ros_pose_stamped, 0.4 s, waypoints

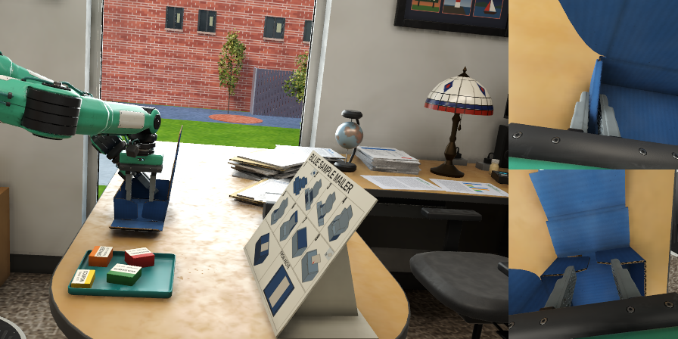R 604 -97 74, 0 0 -100, -100 7 0, 49. L 642 109 37, 71 -6 -70, -9 -100 0, 12. Base. Camera 628 -1559 502, 19 96 -22, 98 -17 9
right_pose: {position: {x: 0.6040, y: -0.0967, z: 0.0737}, orientation: {x: -0.680, y: 0.733, z: -0.001, w: 0.002}}
right_gripper: {position: 0.0491}
left_pose: {position: {x: 0.6420, y: 0.1087, z: 0.0371}, orientation: {x: 0.921, y: -0.042, z: 0.388, w: 0.017}}
left_gripper: {position: 0.0119}
base: {forward: 0.0000, left: 0.0000, turn_left: 0.000}

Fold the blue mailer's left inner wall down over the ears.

right_pose: {position: {x: 0.6032, y: -0.0980, z: 0.0634}, orientation: {x: -0.680, y: 0.733, z: 0.000, w: -0.002}}
right_gripper: {position: 0.0512}
left_pose: {position: {x: 0.6429, y: 0.1092, z: 0.0123}, orientation: {x: 0.922, y: -0.045, z: 0.384, w: 0.016}}
left_gripper: {position: 0.0080}
